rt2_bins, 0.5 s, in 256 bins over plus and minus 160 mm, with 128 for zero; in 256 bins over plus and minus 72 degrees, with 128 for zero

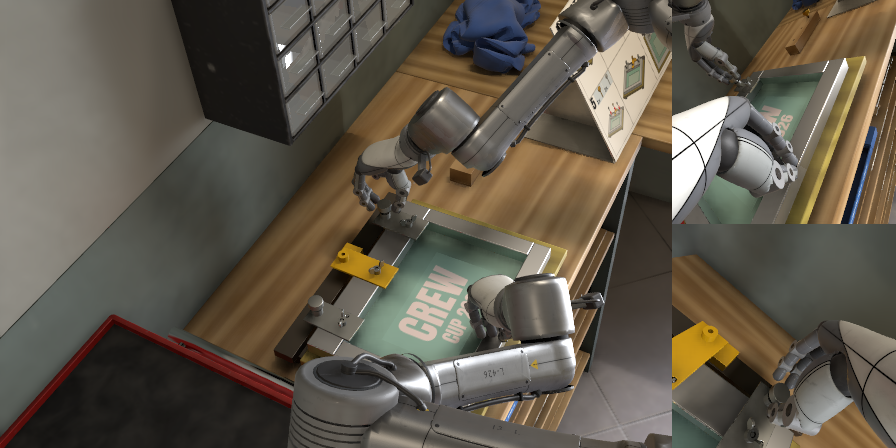R 702 -245 902, 0 -2 -100, 100 4 0, 26, tips 15 29 134, 26 72 135, 6 71 135, -11 45 65. L 435 -85 878, 1 0 -100, -74 67 -1, 0, tips 18 -45 133, 24 -57 134, 6 -59 134, -11 -61 131. Base. Camera 222 631 1926, 38 -57 -73, -89 -45 -11

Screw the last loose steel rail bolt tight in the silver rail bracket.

0 129 127 128 128 129 194 191 128 128 128 128 128 128 128 128 128 128 126 131 128 128 128 128 128 128 247 128 129 128 128 128 128 128 127 128 128 128 128 128 128 128
